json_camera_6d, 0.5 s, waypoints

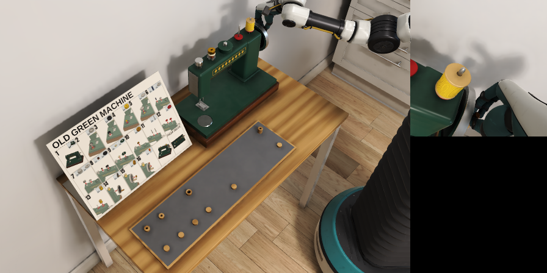R 214 -402 1557, -1 58 82, -58 -67 46, 3, tips 15 37 125, 25 55 126, 6 57 125, -10 43 56, -22 42 51. Base. Camera 1222, 0 -61 -80
{"arm": {"position": [0.214, -0.402, 1.557], "rotation": [-0.816, 0.465, -0.344, -0.578, -0.671, 0.465], "gripper": 0.003, "thumb": [0.015, 0.037, 0.125], "index": [0.025, 0.055, 0.126], "middle": [0.006, 0.057, 0.125], "ring": [-0.010, 0.043, 0.056], "little": [-0.022, 0.042, 0.051]}, "base": [0.000, 0.000, 0.000]}

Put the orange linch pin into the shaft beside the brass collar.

{"arm": {"position": [0.216, -0.414, 1.542], "rotation": [-0.811, 0.471, -0.347, -0.585, -0.666, 0.463], "gripper": 0.032, "thumb": [0.015, 0.024, 0.125], "index": [0.023, 0.071, 0.126], "middle": [0.006, 0.070, 0.125], "ring": [-0.010, 0.041, 0.061], "little": [-0.021, 0.039, 0.056]}, "base": [0.000, 0.000, 0.000]}
